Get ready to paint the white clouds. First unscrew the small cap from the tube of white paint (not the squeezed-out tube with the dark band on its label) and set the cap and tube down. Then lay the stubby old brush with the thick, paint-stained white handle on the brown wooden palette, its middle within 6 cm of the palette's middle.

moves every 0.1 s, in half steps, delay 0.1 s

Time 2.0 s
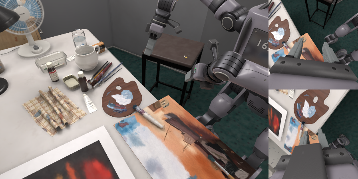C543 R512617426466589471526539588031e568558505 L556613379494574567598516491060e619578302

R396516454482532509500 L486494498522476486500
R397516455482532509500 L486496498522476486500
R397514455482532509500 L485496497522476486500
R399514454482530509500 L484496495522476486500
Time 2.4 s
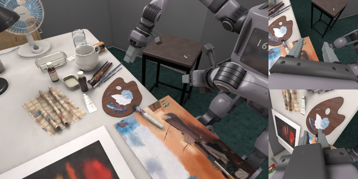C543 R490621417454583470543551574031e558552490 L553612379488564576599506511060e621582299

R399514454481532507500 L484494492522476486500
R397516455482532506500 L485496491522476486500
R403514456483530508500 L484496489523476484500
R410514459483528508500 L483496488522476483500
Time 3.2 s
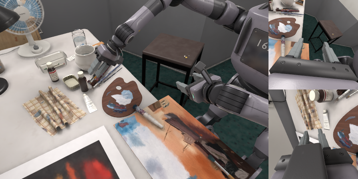C543 R452627403435572476561568540031e543561456 L546610374472542586587472542060e625591294

R484502492 L492498493511490494500
R495500496498502501500
hold
hold
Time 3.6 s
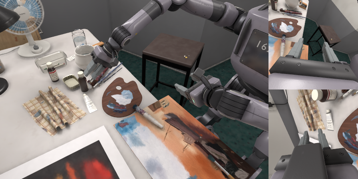C543 R450628402434571476562569537031e542564454 L545609373469539587584468544060e626591293

Re498498501 Le500498500
R500506500 L500506500
R500518500e498516501 L500516500e500516500
R500534500e500534500 L500534500e500534500
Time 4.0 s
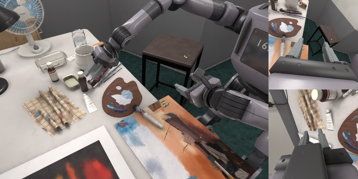C543 R450629402434571476562569537031e542564454 L545611373469539587584468544060e626592293

R499546498e500546500 L500546500e502546499
R499550498e499546498 L500552500e502548499
R500546500e499542498 L500546500e502544499
R500542500e500540500 L500542500e500540500
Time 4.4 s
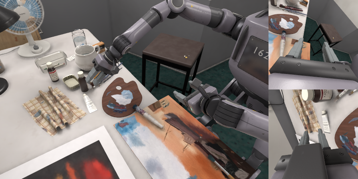C543 R450638402434571476562569537031e542572454 L545620373469539587584468544060e626600293

R500538500e500538500 L500538500e500538500
R500536500e500536500 L500538500e500538500
R500536500e500536500 L500538500e500538500
R500536500e500536500 L500534500e500536500
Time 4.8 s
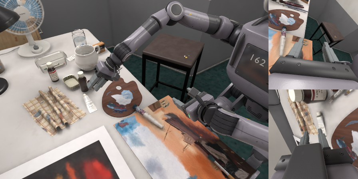C543 R450647402434571476562569537031e542582454 L545629373469539587584468544060e626610293

R500536500e500536500 L500534500e500534500
R500532500e501534502 L500532500e500532500
R500522500e502530503 L500522500e500528500
Re501518502 Le499514498
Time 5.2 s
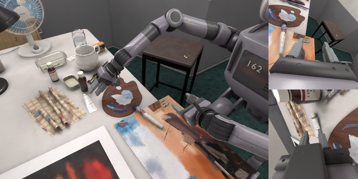C543 R450654402434571476562569537031e542587454 L545635373469539587584468544060e626616293

hold
hold
hold
hold
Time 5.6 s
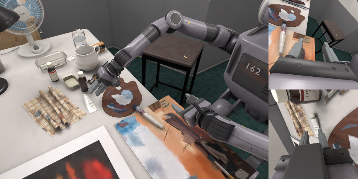C543 R450654402434571476562569537031e542590454 L545635373469539587584468544060e626617293

R509494508
R517486519
R531474534
R542466548502500499500
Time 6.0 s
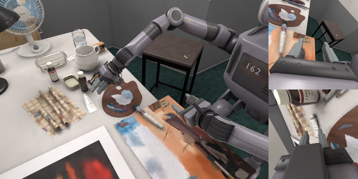C543 R453651406434571476562569537031e544585459 L545636373469539587584468544060e626617293

R556456563e533456586
R565450571e541468605
R567448574502500499500e548478607
R568446571
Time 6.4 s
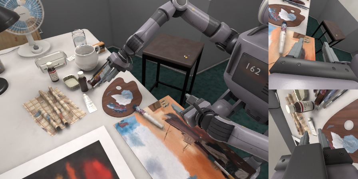C543 R465642417434571476562569538031e550578473 L545636373469539587584468544060e626617293

R569446573
R567448574502500496500
R567448574
R567448574e563526585
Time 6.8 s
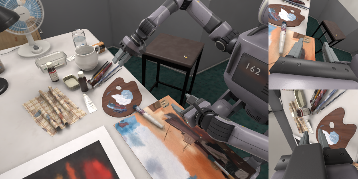C543 R481629434435572477562568538031e566578499 L545636373469539587584468544060e626617293

R564452569
R560456565
R556470560502500496500e546546553
R553486555e552524541
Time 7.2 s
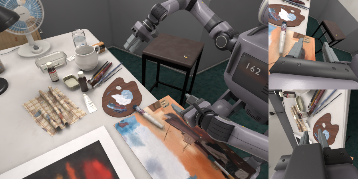C543 R492620445435572476562568538031e575585511 L545636373469539587584468544060e626617293

R540518545e550506529
R527552532
R516584521
R507600509502502499500
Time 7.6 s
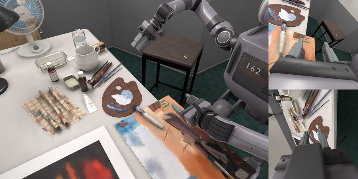C543 R500626452436573476563567539031e585588518 L545635373469539587584468544060e626617293

R494598499
R482586486
R462566471
R442544454
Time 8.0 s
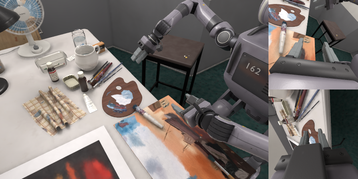C543 R497647450436573477563567539031e579596517 L545635373469539587584468544060e626617293

R428528447
R426518446e418654440
R422514442500500500500
R417508432
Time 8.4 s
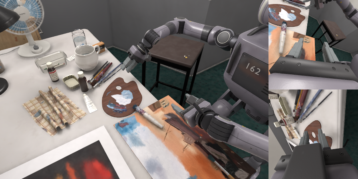C543 R481651439436574477563567539031e562626505 L545636373469539587584468544060e626617293

R417512432500500500500
R413512430
R413512430
R415512432
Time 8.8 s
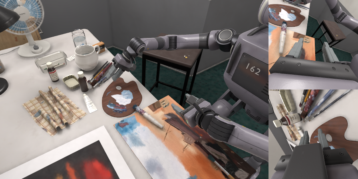C543 R465654426437574477564566539031e551635489 L545636373469539587584468544060e626617293

R417510435
R422508442
R436506453498500501500
R456504469
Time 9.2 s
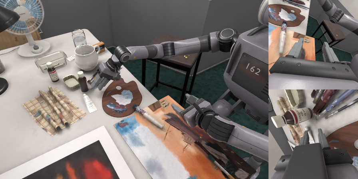C543 R447657412437574477564566539031e541633462 L545636373469539587584468544060e626617293

R472500484
R486498495
hold
hold
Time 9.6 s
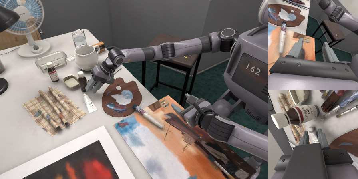C543 R444657409436574477563567539031e540630457 L545636373469539587584468544060e626617293

R500500500
hold
R493502501
R486506501500498503500
R480510500498498504500
R474516500496498505500
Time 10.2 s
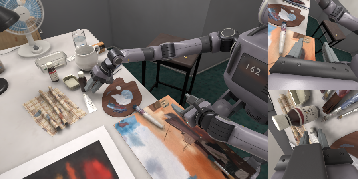C543 R442658409436573477563567539031e540630456 L545636373469539587584468544060e626617293

R472516496
R476518496498500501491
R484518495
R486518495
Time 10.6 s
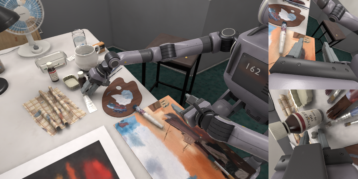C543 R437661409435571475561569538031e540627448 L545635373469539587584468544060e626617293

R489520496
R492516496
R496516498501500502478
hold
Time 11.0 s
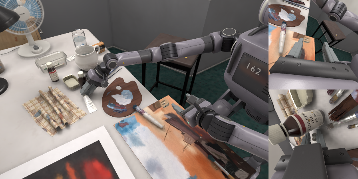C543 R436663408435571475561569539015e540625445 L545635373469539587584468544060e626617293

hold
hold
R503504500 L498502497503496498465
R504492499 L494502492506492495500
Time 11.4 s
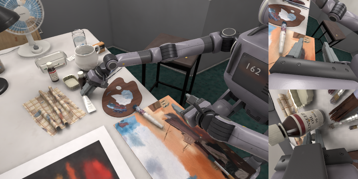C543 R435663408434571474560570539015e540626446 L545635373469539587584468544060e627618293

R512468496502498499500 L490502487513488490500
R518442491500496503500 L488500484517484487500
R526432485498488507500 L485500481521482484500
R533432480499482511500 L483502478521480484500
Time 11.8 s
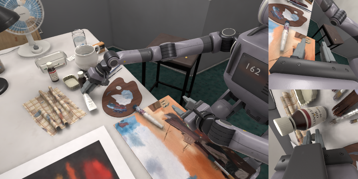C543 R437657407434571474559570540015e539626450 L543636371464534587577459548031e628619292

R538434478499474516500 L483504475522480483500
R543438474501470517500e506516544 L485506474522480483500
R545440473499468518500e507516538 L485506474521480484500
R545438470499468518500 L486506475519482485500
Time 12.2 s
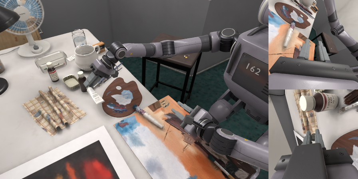C543 R446641401433563461542576550015e541630462 L539637365454525586562440550025e631624290

R545440473499468518500 L491504482514486489500
R545442473500466520500 L493502488509492493500
R548448471500466520500 L496502495505496496500
R553456467497468520500
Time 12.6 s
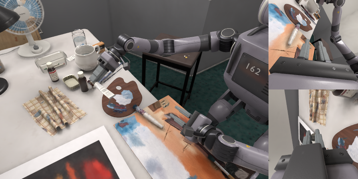C543 R456629395436553445518580557015e542630468 L537637362449520583553431549025e632626289

R557468466497468520500
R564482465499466518500
R567490463499466518500
R571496461499468518500
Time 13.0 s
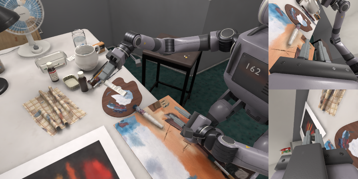C543 R467623389443545431496582558015e543632472 L537638362449520583552431549025e632626289

R571498461500468520500
R573498461500468520500
R572498462499466518500
R572498462499466518500
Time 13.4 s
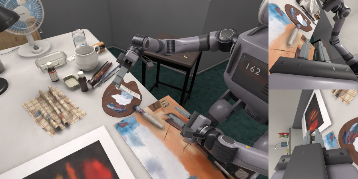C543 R484622380456537418468579553015e546636476 L537638362449520583553431549025e632626289

R572498462499468518500
R575498463500468520500
R573500464500468520500
R573500464499466518500
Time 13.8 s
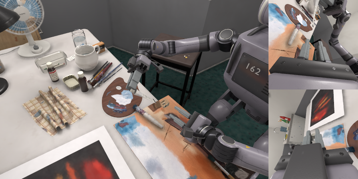C543 R497622373470532410449574544015e547638476 L537637362449520583553431549025e632626289

R566500467499470516500
R556500472499474516500
R543500480500482510500
R527500486499488506500
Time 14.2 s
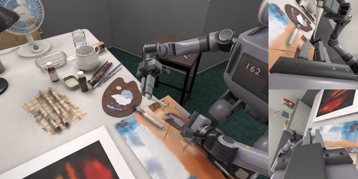C543 R511622366487529405431566530015e547640474 L537637362449520583553431549025e632626289

R514500495500494503500
hold
hold
hold
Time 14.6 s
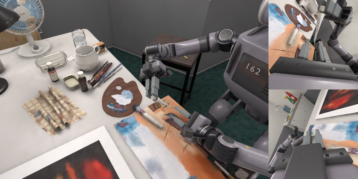C543 R515622364491529405428564526015e547641473 L537637362449520583553431549025e632626289

L496500505499500498500
L491500515497500500500
L482500526497498500500
L477502536497498500500
L473504541496498501500
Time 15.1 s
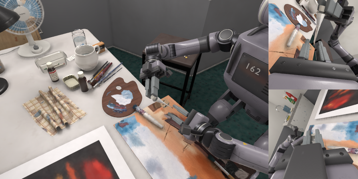C543 R515622364491529405428564526015e547641473 L534638366448522583552431551025e628624292

L473504541494498499494
L480502530
L489500519
L493500508500498500500
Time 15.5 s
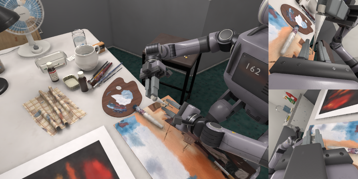C543 R515622364491529405428564526015e547641473 L530638373447524582551432553024e624622296

hold
hold
L501500502500500500495
hold
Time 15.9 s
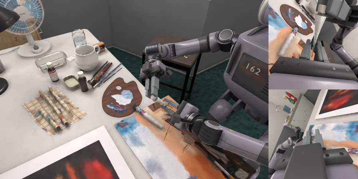C543 R515622364491529405428564526015e547641473 L529638374447524581551432554019e623622297

L502500499500500500495
hold
L500500500500500500497
hold
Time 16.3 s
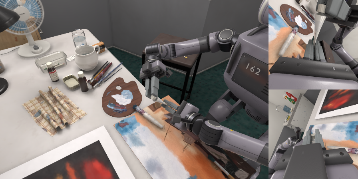C543 R515622364491529405428564526015e547641473 L529638374447524581551432554008e623622297

hold
hold
R500500500500500500531
hold
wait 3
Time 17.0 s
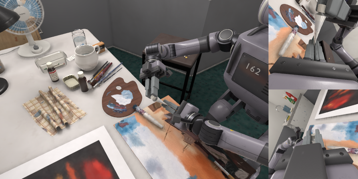C543 R515622364491529405428564526041e547641473 L529638374447524581551432554006e623622297

hold
R501496504
R502488516
R505480529503500500500
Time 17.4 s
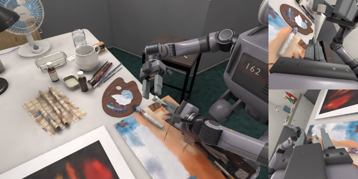C543 R515621365491529405428564526046e547641473 L529638374447524581551432554006e623622297

R511474537509502498500
R517476532519504495500
R521486524528508494500
R525492516532508493500
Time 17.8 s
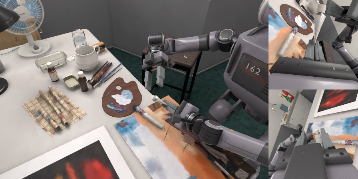C543 R518617371490538408430563534046e546636478 L529638374447524581551432554006e623622297

R525494513534508492500
R529496511535508490500
R527496512537510492500
R528494514537510492500
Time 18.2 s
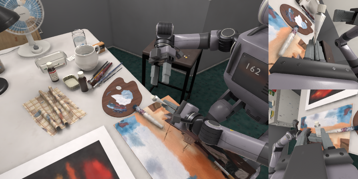C543 R523615374487560421437556553046e543627475 L529638374447524581551432554006e623622297

R528494514537510492500
R528494514537508492500
R528494514537508492500
R528492514534508492500
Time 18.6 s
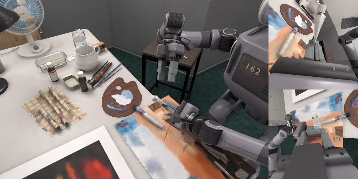C543 R529614377486580441444543571046e540617466 L529638374447524581551432554006e623622297

R528492514534508492500e497446464
R523494513529508492500e500448474 L500500500493504511500
R517494509522506496500e502458483 L500500500482508526500
R511496507511516491488e503468498 L500500500470514543500
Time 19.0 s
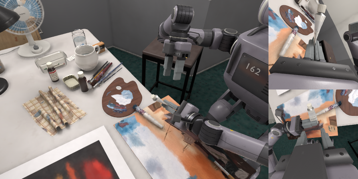C543 R534613380488591461451529582046e539607459 L529638374447524581555437555006e623623297

R504498502501534484500e506464518 L500500500458518560500
R500500500493560475500e507466522 L500500500451522571500
R500500500490584467500 L500500500449524575500
R500500500487596464500 L499502498453520567500
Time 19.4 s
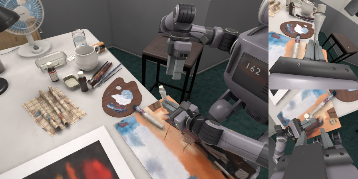C543 R535612380489593465492534594034e540599461 L529638374447524581583494556006e624628298

R500500500488602461500 L500502500462516555500
R500500500487602460500 L501498502475512537500
R500500500487602460500 L500500500
R500500500487602460500
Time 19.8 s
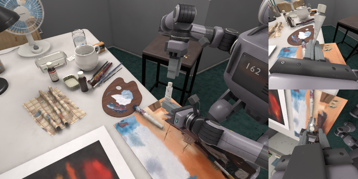C543 R535612380489593465565534568034e540598462 L529638374447525581584528546006e624630299

R500498500488602459500
R500500500488602459500
R500500500489602460500e503490508
R500500500488602461500
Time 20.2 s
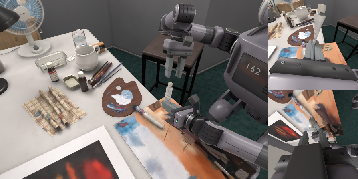C543 R535612380489593465598515510034e540598462 L529638374447524581584527547006e624630299

R500498500488602461500
R500500500487602460500
R500500500487602460500
R500500500488602459500
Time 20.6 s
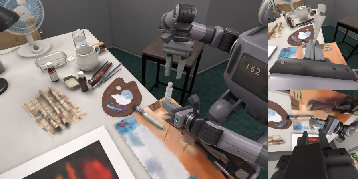C543 R535612380489593464579487440034e541596463 L529638374447524581584527547006e624631299

R500500500489602460500
R500500500489602460500
R500500500488602461500
R500500500487602460500
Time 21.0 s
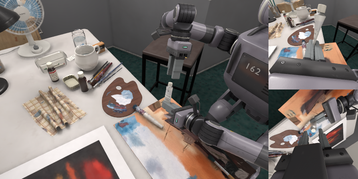C543 R535612380489593465512466407034e541595463 L529638374447524581584527547006e624631299

R500500500487602460500
R500500500488604459500e504488505
R500500500488602459500
R500500500489592463500
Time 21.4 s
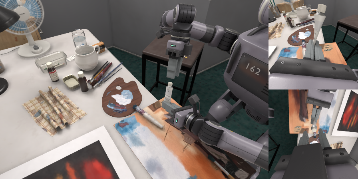C543 R535612380489593464430467436034e542593465 L529638374447524581584527547006e624630299

R500500500492576471500
R500500500495550481500
hold
R500500500499506498500
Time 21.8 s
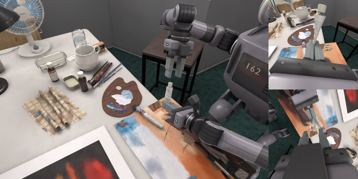C543 R535612380489593465407477470034e542592465 L529638374447524581584527547006e624630299

hold
hold
hold
R499506498
R496512495502500499500
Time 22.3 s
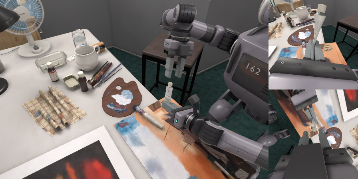C543 R535612380489593465407477470034e542592465 L529638374447524581584527547006e624630299

R494522492504500499500
R491528489
R493530488503500500500
R495526491
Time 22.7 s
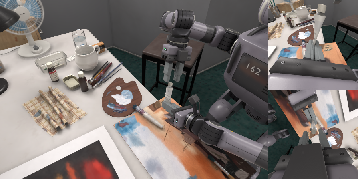C543 R534617378489594467407478470034e541594463 L529638374447524581584527547006e624630299

R497518492
R498512497500500500466
hold
hold
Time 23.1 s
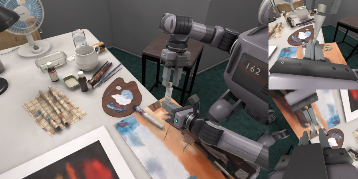C543 R533621377489594467407478469034e541595463 L529638374447524581584527547006e624630299

hold
hold
hold
R500500500501492504500
